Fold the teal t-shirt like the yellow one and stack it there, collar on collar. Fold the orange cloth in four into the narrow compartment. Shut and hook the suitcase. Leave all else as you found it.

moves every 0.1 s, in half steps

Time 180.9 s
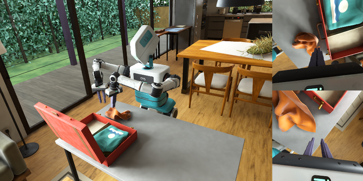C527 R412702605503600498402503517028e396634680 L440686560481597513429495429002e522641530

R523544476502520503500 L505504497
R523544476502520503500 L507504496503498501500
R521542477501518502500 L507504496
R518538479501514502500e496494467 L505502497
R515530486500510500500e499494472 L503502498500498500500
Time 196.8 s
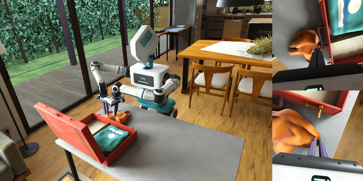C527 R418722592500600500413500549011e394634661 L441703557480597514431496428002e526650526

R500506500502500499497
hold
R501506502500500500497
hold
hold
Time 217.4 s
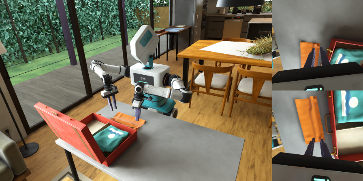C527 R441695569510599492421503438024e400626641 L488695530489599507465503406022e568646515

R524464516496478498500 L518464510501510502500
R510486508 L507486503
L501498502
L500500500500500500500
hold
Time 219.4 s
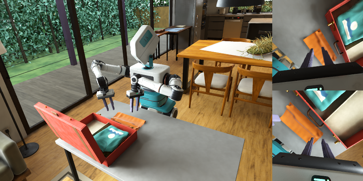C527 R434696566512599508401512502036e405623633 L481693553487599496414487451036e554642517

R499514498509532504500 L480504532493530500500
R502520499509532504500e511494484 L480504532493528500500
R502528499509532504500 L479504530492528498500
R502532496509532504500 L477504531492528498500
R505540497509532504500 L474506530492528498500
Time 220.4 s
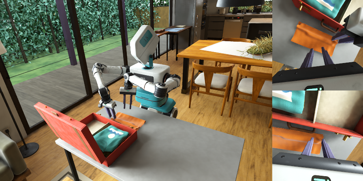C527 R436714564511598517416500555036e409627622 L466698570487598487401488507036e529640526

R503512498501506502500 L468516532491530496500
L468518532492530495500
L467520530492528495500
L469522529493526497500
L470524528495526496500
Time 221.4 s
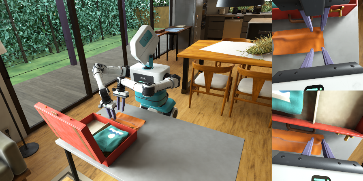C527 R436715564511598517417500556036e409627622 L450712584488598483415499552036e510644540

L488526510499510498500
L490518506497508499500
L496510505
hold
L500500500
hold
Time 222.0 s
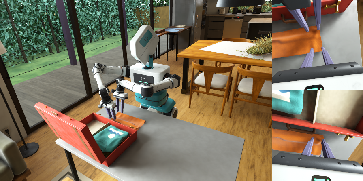C527 R436715564511598517417500556036e409627622 L448715586488598483417500556036e508646542

R500502500 L499502498
R501510502 L498510497
R504518502 L496518493503500501500
R504520502 L496522493
R503518501 L497518495
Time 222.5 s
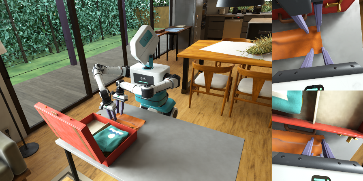C527 R437719564511598517417500556036e409629621 L448719584488598484418499557036e508648541

R501512502 L499510498
hold
hold
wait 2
R500502500 L500504500
L500506500
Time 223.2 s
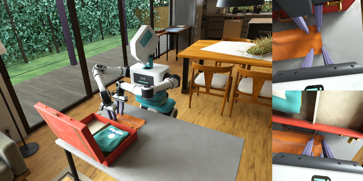C527 R437720565511598517417500556036e409629621 L448720584488598484417499556036e508649541

R500504500 L499506498
L499506498
R500502500 L499506498
R500504500
hold
hold
R501504502 L500504500
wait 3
L499506498
hold
hold
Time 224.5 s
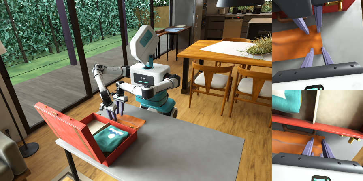C527 R437721565511598517417500556036e409630621 L447721584488598484418499557036e508649541

R500504500502500499497 L500504500500498500497
hold
hold
R500506500500500500496 L500506500499502498508
R500506500500500500508 L500506500499502498497
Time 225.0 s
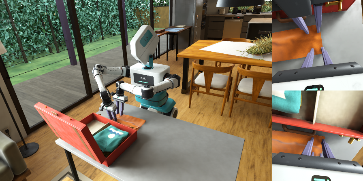C527 R437721565511598517417500556036e409630621 L447721584488598484417499556033e508649541

L500504500500500500500
R498504501500500500508
R499504503500500500497 L500504500500500500508
L500504500500500500497
hold
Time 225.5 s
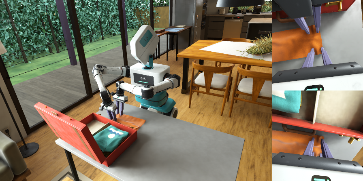C527 R437721565511598517417500556029e408630621 L447721584488598484417499556030e508649541

R500504500502500499497
hold
R500506500500500500497 L501506497499500498497
hold
R498506501500500500497 L502504499500500500497
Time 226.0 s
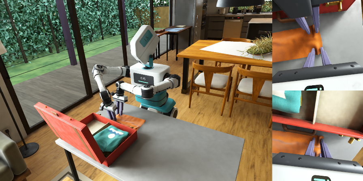C527 R437721565512598517417500556021e408630621 L447721584488598484417499556023e508649542

hold
R498504501502500499497 L500504500500500500497
hold
R500506500500500500497 L500506500499500498497
hold
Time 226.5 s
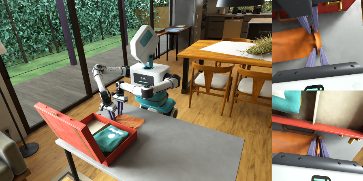C527 R437721565512598517417500556015e408630621 L447721584488598483417499556017e508649542

R500506500500500500497 L502504499500500500497
hold
R500504500501500502497 L499506498500500500497
hold
R499506503500500500497 L502506499499500498497
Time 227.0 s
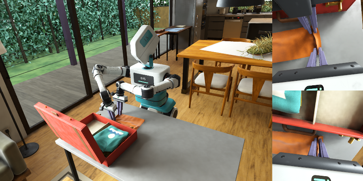C527 R437721565511598517417500556005e409630621 L447721584487598483417499556007e508649541

hold
R500506500502500499497 L500506500500500500497
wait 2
L500508500
hold
R500506500500500500508 L500506500501500497508
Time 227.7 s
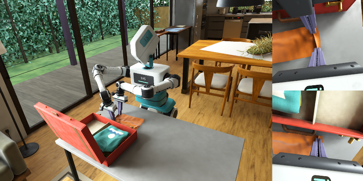C527 R437721565512598517417500556002e409630621 L447721584487598483417499556004e508649541

hold
L500508500500502500500
hold
L500508500500500500500
L500506500
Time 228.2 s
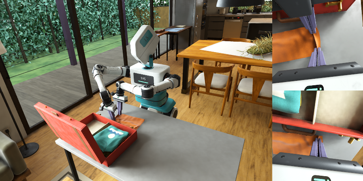C527 R437721565511598517417500556002e409630621 L447721584488598483417499556005e508649541

hold
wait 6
R500502500499500498537
R500498500498500497500
R498496501497500495500
R497496502
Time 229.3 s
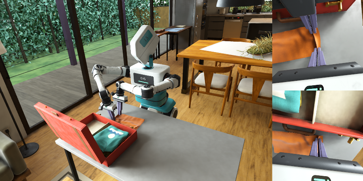C527 R437720565514598516417503556015e408630622 L447721584488598483417499556005e508649541

R495498503498502497500
R495500503498502497500
R495502503498500497500
R497502502
hold
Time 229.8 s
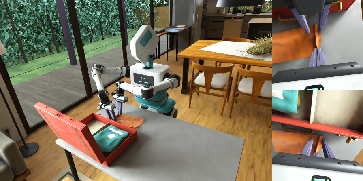C527 R436720566516598514418505557039e406631625 L447721584488598483417499556005e508649542

R498500501
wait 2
R497500502503500505500
R494498502506498510500
R492496503507498512500
R492498505507496512500
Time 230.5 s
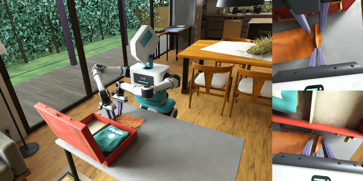C527 R434720566510598518417498556039e408629622 L447721584488598483417499556005e508649542

R492502505509496511500
R493504504508498509500
hold
R498502501
hold
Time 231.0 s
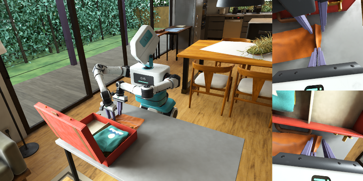C527 R433720567503597523417490554039e410628619 L447721584488598483417499556005e508649542

hold
hold
hold
R500502500
R500504500
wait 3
R500504500501500502500
hold
hold
R500504500
R503504498
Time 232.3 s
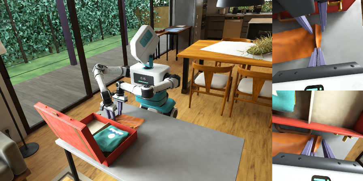C527 R433720567503597523417490554039e411628619 L447721584488598483417499556005e508649542

R507504496
R508504495
R508506495
R510506494
R512506493
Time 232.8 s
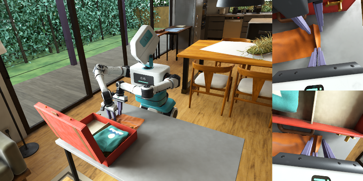C527 R435720566503597523417490554039e412628618 L447721584488598483417499556005e508649542

R510506494
R510504494
R509504492
R509504492
R508506495
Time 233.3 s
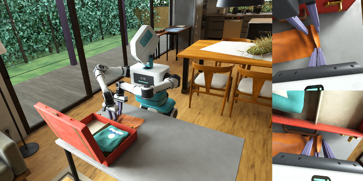C527 R438720564503597523417490554039e413629616 L447721584488598483417499556005e508649542

R507506496
hold
hold
hold
R499506498499500498505
R499506498495500496500
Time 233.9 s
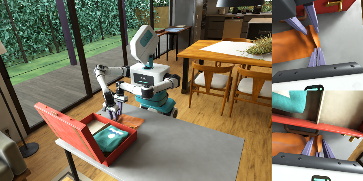C527 R438720564503597523417490554039e413629615 L447721584488598483417499556005e508649542

R499508498492502491500
R497508499491504489500
R497506499494504490500
R497506499494502490500
R499506498495502492500
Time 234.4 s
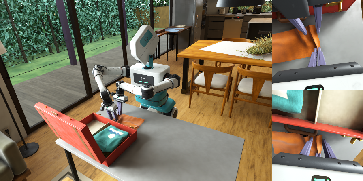C527 R438721564513598516417502556044e408631621 L447721584488598483417499556005e508649541

R499506498
hold
hold
L500506500
R499506498
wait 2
R497506499498500501497
hold
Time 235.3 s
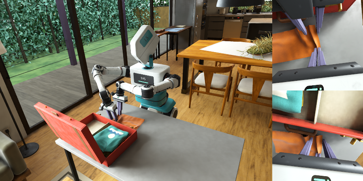C527 R438721564515598514418505556044e407631623 L447721584488598483417499556005e508649541

R496506500501502502500
R495506503501502502496
R493508504
R492508505500500500497
R490506506
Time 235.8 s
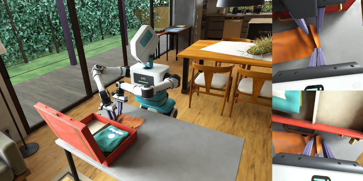C527 R437721565515598513418505557037e406631624 L447721584488598483417499556005e508649541

R488508507502500499497
R488508507
R489508509500500500497
R489508509
R493508507500502500497
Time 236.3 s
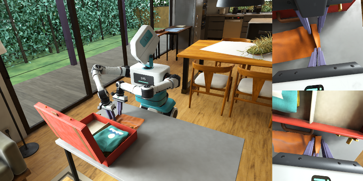C527 R435721566516598513418506557027e405631626 L447721584488598483417499556005e508649541

R492508505
R493506504502500499497
hold
R495508503502500499497
hold
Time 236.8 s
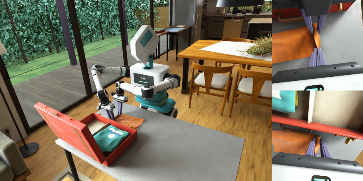C527 R435721566518598513418508557020e404632627 L447721584488598483417499556005e508649541

R497508502501500502497
hold
R498508501501500502497
hold
R499508503501500502497
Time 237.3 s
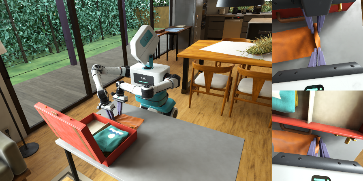C527 R435721566517598512418507557012e404632627 L447721584488598483417499556005e508649541

hold
R497508502502500499497
hold
hold
hold
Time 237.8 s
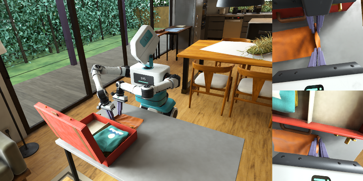C527 R435721566518598512418507557010e404632627 L447721584488598483417499556005e508649541

R498508501501500502497 L500506500500500500504
hold
R498508501502500499497
hold
hold
R500506500 L502504499
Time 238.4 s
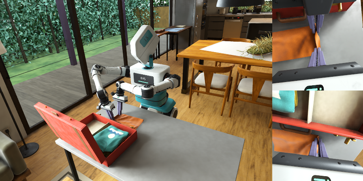C527 R434721567518598513418508557007e404632627 L447721584487598483417499556004e508649541

R502496499 L503496498
R504486500503502501500 L505484497
R508474495504502502497 L507472496
R510466494502500503500 L510466494501502502500
R514466491 L514466491
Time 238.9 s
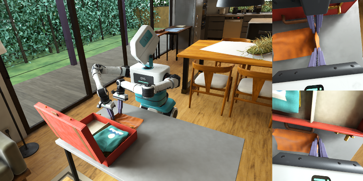C527 R436716566517598514419505558004e406629626 L449716583487598484418498557004e510646540

R517466489501498502500 L515466490
R519464486502498503500 L519464486
R523464483502500503500 L524466482503500501500
R528468480504500502504 L528468480
R531470478504498502500 L531468478
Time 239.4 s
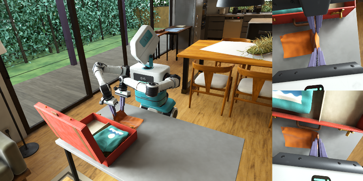C527 R442706562514598516418502557005e411625621 L455706579486598485418496557004e516642534

R536472478502498503500 L534472476501500502500
R538476474500500504500 L539478476
R540482473502500503504 L541482474
R541488472 L541488472500500500500
R543496471502500503500 L543494471501500502500
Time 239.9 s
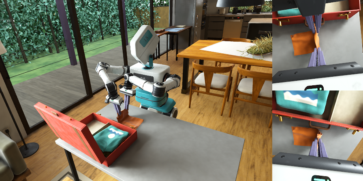C527 R453700555511598518417499556006e420623612 L466700572484598486418495557004e528639527

R543502471502498503500 L543500471
R541508472502498503500 L543508471
R538512474 L540514473503500501500
R534518476501500502500 L536518475
R533522477502500503500 L534522479
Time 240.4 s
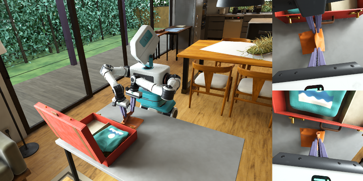C527 R464703547508598521417495556006e431626602 L477702564482598488418492557004e542642520

R528526480 L529524482500502500500
R524526482500498504500 L524526482
R520528487 L519528486501500502500
R517528489501500502500 L517528489
R512528493501500502500 L514528491501500502500
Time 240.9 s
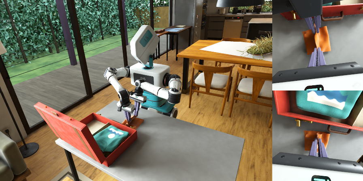C527 R470710543505597522417492555006e438631596 L484710560481598488419491558004e551648517

R510526494 L512526493
R508524495501500502500 L508522495
R505520497501500502500 L505520497
R501512497 L502512499
L502504499501500502500
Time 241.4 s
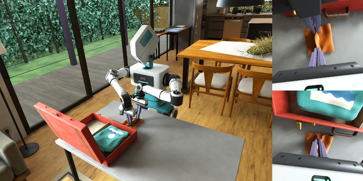C527 R472716542503597523417490555006e441634594 L486715559480597489419490558004e554651516

L500500500
R500500500501500502500
hold
hold
R505502497499498498500 L503504498
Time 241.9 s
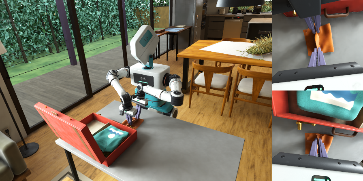C527 R472716542503597524417489555006e442634594 L486715559480597489419490558004e555651516

R511504495 L507510496
R510508494499500498500e510500496 L508514495499500498500
R510510494498502497500 L508514495498500497500
R507508496 L507510496497500495500
R505506497498500497500 L503506498
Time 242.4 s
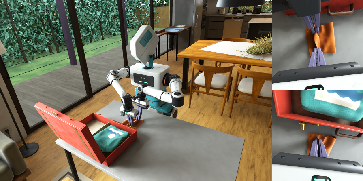C527 R475718540505597522417492555006e443635593 L488718558482598488419492558004e556653516

R502504496
L502502499497498499500
hold
hold
hold
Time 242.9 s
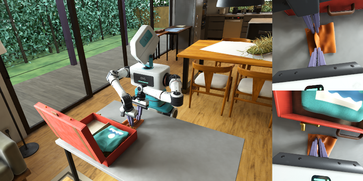C527 R475718540506597522416493555006e443635593 L488718558482597486418493557004e555652516

R500500500e492510503
Re487522501
Re484530501
Re486532500
R500502500500500500520e488528500 L500504500502500499520
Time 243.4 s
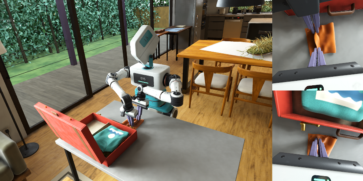C527 R475718540506597521416493555006e439641593 L488718558482597486418493557004e555652516

Re491522501 L502506499
R500502500497502499500
L500504500499500498500
R500500500499500498500 L499502498
R502498499499500498500 L502500496499500498500
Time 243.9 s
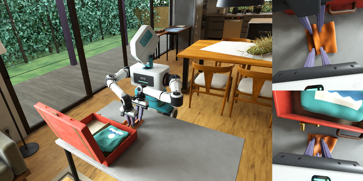C527 R475718540507598520417494555026e437644593 L488719557483598487418494557024e555653516

R505500497498500497500 L505500497499500498500
R507500493 L508500495499500498500
R512500493498502497500 L512500493499500498500
R517500489 L515500490499498498500
R517500489499500498500 L516500488
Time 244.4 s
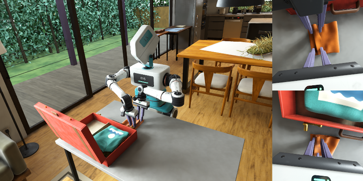C527 R478718538510598518417498556026e438645593 L491719556485598486418496557024e557652515

R519502488499500498500 L518500487499500498500
R519502486498500497500 L519502486
R521502484 L522502486499500498500
R524500485499500498500 L524500485498500497500
R524498485498502497500 L523498483
